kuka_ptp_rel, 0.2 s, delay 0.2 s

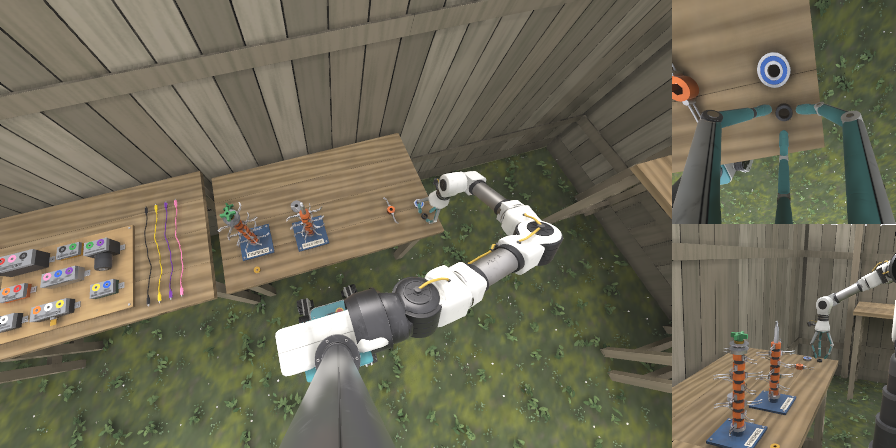R joints 61 83 -91 79 -87 58 -53, 398 -574 34, 0 1 -100, -66 -75 0, 44, tips 0 -29 200, 24 14 200, -24 14 199. Torso joints 388. Base. Camera 45 -27 1167, 35 -9 -93, -27 -96 -1

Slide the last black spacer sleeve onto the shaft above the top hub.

PTP_REL {A1 -0.12, A2 -0.05, A3 -0.02, A4 -0.08, A5 0.04, A6 -0.14, A7 -0.05}
GRIP(26.8)
SET_thumb({thumb_x 0.0, thumb_y 1.7, thumb_z -2.0})
SET_index({index_x -2.9, index_y -2.3, index_z -2.0})
SET_middle({middle_x 4.2, middle_y -2.3, middle_z -2.0})
